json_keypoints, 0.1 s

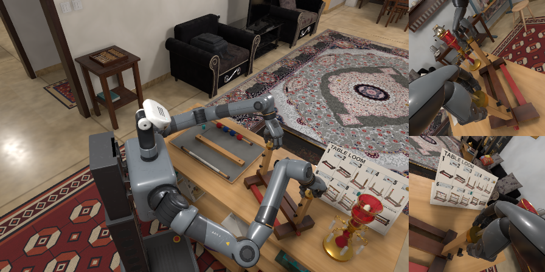R 663 -262 293, 0 0 -100, 99 -12 0, 36, tips 17 21 123, 26 73 124, 6 73 124, -14 43 56. L 655 58 297, 0 1 -100, -24 97 1, 36, tips 17 -21 123, 26 -73 125, 6 -73 124, -13 -42 57. Base. Camera 4 -766 1223, 25 70 -66, 95 -32 2
{"right": {"points": [662.8, -261.9, 413.1, 634.7, -258.4, 293.2, 690.3, -264.9, 293.1], "thumb": [16.7, 20.5, 123.1], "index": [25.9, 73.2, 124.5], "middle": [5.6, 72.9, 124.0], "ring": [-13.6, 43.2, 55.9]}, "left": {"points": [654.8, 57.4, 416.9, 648.1, 85.8, 297.1, 661.4, 31.2, 296.6], "thumb": [16.9, -20.5, 123.4], "index": [25.9, -73.3, 124.5], "middle": [5.6, -73.1, 124.1], "ring": [-13.4, -41.9, 57.4]}, "base": [0.0, 0.0, 0.000]}

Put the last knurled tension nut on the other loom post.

{"right": {"points": [662.2, -262.6, 414.6, 630.0, -272.7, 294.7, 693.6, -252.1, 294.5], "thumb": [16.7, 14.0, 123.1], "index": [26.9, 79.1, 124.4], "middle": [5.6, 78.8, 124.0], "ring": [-13.6, 41.7, 59.9]}, "left": {"points": [654.9, 56.8, 417.3, 633.7, 83.8, 297.6, 675.3, 31.5, 297.1], "thumb": [17.0, -14.6, 123.4], "index": [26.9, -78.7, 124.5], "middle": [5.6, -78.7, 124.1], "ring": [-13.5, -41.4, 60.4]}, "base": [0.1, 0.0, 0.000]}
